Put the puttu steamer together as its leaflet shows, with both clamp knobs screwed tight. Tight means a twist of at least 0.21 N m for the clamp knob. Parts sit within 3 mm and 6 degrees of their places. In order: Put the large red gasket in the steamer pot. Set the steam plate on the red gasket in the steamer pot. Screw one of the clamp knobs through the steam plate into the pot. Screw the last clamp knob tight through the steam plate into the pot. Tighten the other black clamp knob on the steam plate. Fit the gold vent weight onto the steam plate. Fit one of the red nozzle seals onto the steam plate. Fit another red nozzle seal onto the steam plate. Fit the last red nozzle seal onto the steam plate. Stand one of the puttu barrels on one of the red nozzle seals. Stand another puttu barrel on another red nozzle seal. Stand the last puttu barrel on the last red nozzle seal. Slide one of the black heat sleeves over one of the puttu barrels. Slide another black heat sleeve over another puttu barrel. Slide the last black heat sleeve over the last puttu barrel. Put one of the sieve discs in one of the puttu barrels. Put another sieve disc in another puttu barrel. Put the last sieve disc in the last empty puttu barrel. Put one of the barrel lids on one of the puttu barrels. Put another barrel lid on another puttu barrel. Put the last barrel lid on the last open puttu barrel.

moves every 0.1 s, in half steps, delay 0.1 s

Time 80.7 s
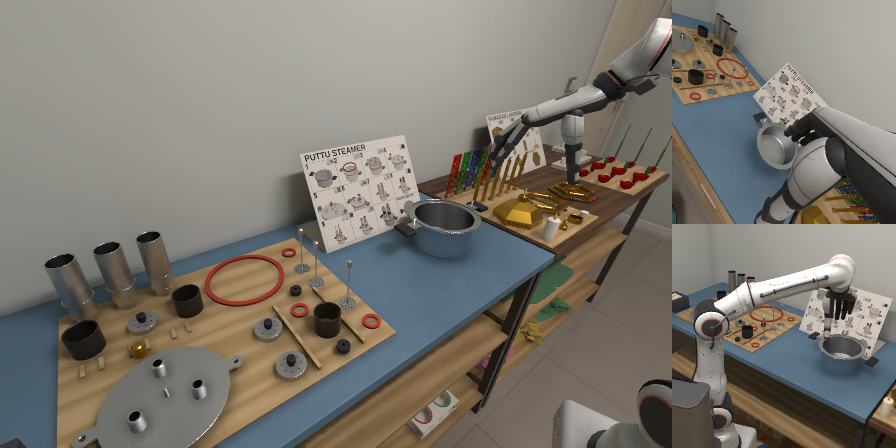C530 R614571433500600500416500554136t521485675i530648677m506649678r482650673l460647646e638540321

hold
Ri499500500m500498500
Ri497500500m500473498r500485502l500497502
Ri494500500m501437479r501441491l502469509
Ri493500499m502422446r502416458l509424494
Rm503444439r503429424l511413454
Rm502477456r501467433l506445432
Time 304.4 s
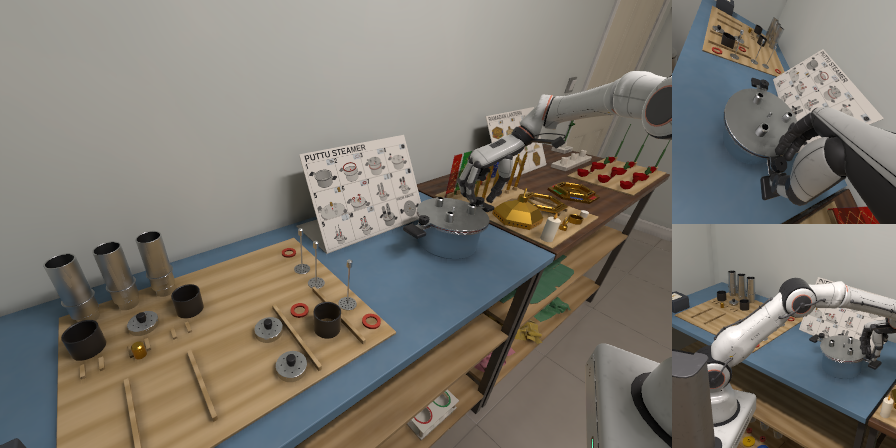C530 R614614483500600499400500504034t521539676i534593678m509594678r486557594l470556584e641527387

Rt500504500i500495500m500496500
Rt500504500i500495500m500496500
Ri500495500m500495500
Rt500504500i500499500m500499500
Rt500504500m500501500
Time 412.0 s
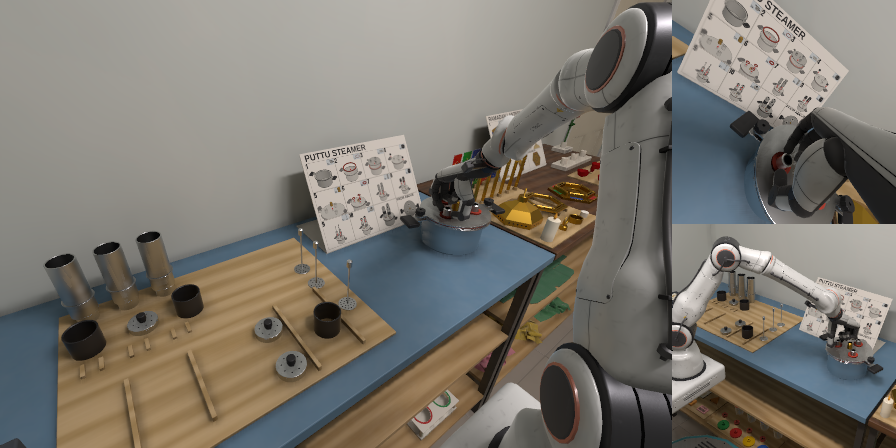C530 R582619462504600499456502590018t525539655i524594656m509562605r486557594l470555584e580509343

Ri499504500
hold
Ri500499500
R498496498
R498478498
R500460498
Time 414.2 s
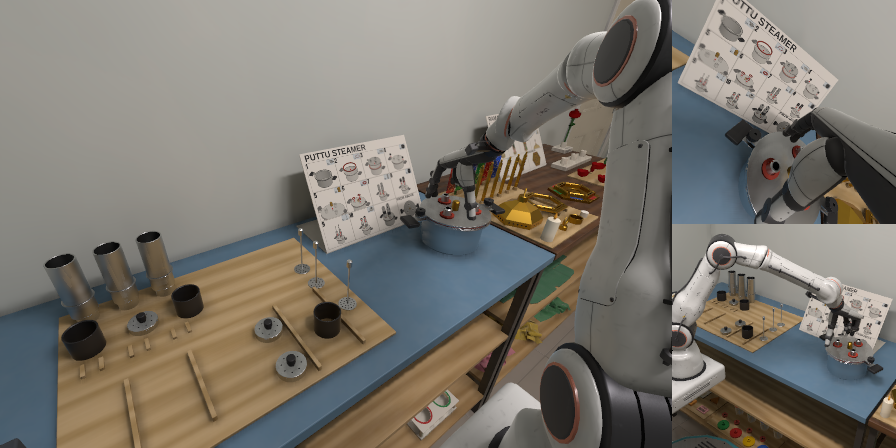C530 R582608462504600499456502590136t521485675i533647677m509647678r486557594l470555584e579507340

R496496496t500505502i500497501m500497500
R474490488t500510502i500495500m500491500
R446482481500498500500t500514501i500492499m500488500
R424480475500496500500t500511500m500488500
R410484471500496500500t500509499m500488500
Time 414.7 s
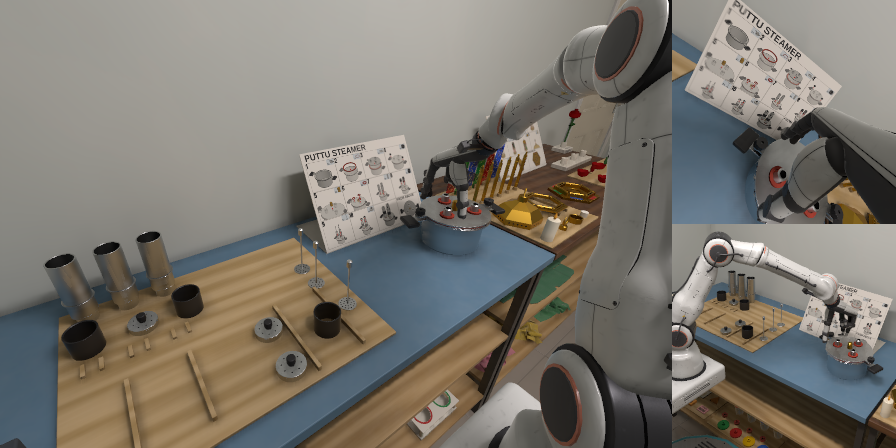C530 R574606460503600500455502589119t521497677i533635680m509638678r486557594l470555584e577505337

R404486469500496500500t500510500i501495499m500488500
R402484467500494500500t500512500i500489500m500488500
R402484467500494502500t500512500i500488500m500488500
R402486469500494502500t500510500i500488500m500488500
R402486469500492502500t500510500i500488500m500488500
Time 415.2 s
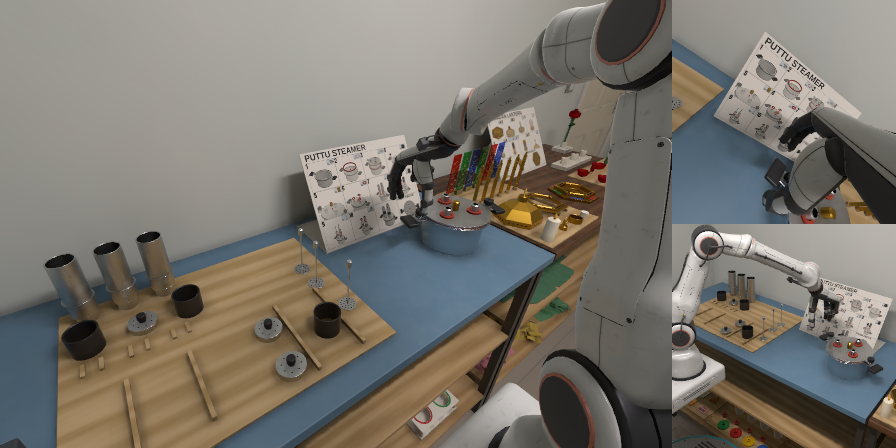C530 R547603452503600500452502587087t521513677i533623678m509619678r486557594l470555584e569501329

R402486467500492502500t500509500i500488500m500495500
R402484467500492502500t500502500i500495500m500495500
R404486467498492502500t500502500i500496500m500498500
R402486469498492502500t500499500i500499500m500499500
R404484469500494502500t500501500m500499500r500501498l500500499
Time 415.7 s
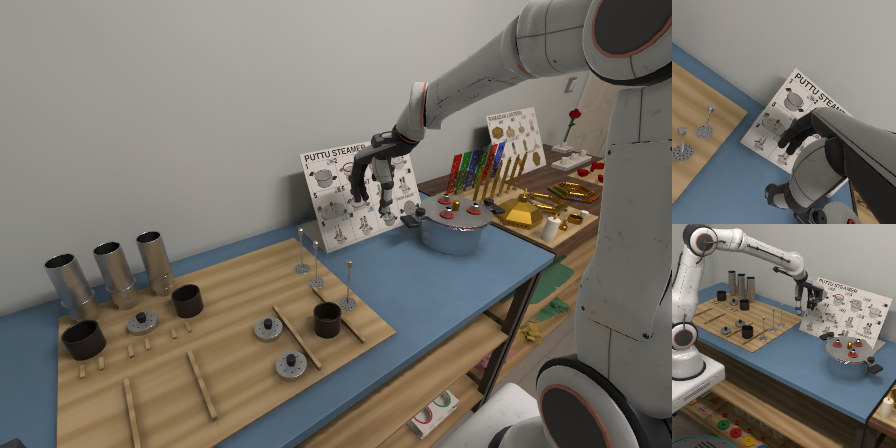C530 R520599443503600500445502584068t521521677i533611678m509609678r486557594l470555584e564499324

R402484467500492502500r500501500l500500501
R402484467500492502500t500502500i500499500r500500499l500500499
R402486469500492504500r500500501l500500501
R402486469500492504500t500502500m500499500r500500499l500500499
R404486469500492502500m500501500r500500501l500500501
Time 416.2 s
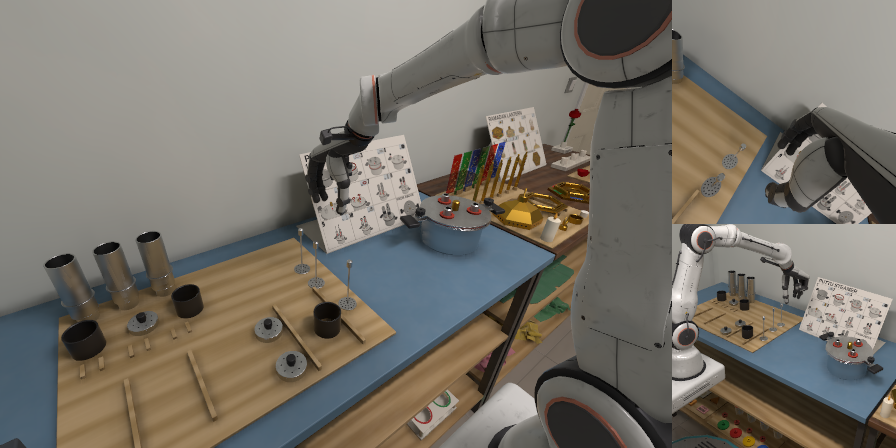C530 R493596435503600500440502580065t521523677i533610678m509609678r486557593l470555584e558499322

R404484467500492502500m500501500
R404486467500492504500
R404484467500492504500
R404484469500492502500
R404484469500492502500
